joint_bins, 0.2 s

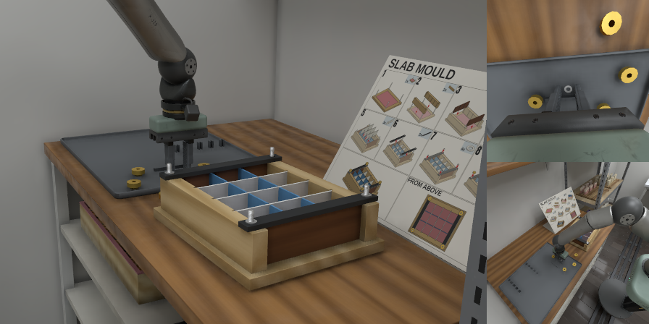R joints -23 54 1 83 -1 43 114, 591 241 17, 0 0 -100, -100 -1 0, 25. Torso joints 585. Base. Camera 128 -878 400, 46 84 -29, 88 -48 2

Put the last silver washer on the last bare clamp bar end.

128 129 128 128 128 128 128 42 128 128 128 128
